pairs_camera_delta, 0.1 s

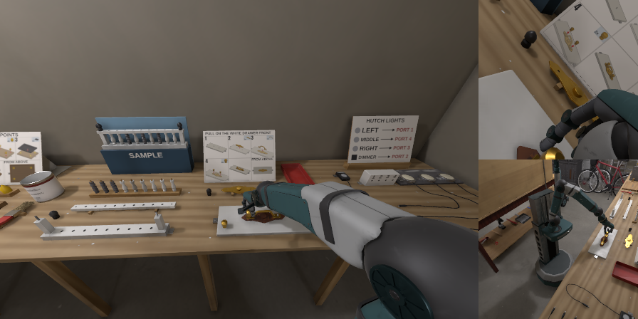R 42 225 684, 0 86 52, -27 -50 82, 4, tips 2 33 124, 27 60 126, 6 44 70. Base. Head 12 31. Camera 1451, 0 -86 -52

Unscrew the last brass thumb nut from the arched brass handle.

position x=+0 y=+0 z=+1 grip=+4 thumb thumb_x=-3 thumb_y=-3 thumb_z=+0 index index_x=+3 index_y=+4 index_z=+0 middle middle_x=+0 middle_y=+0 middle_z=+0 | base forward=+0 left=+0 turn_left=+0.0 | head pan=+0.0 tilt=+0.1
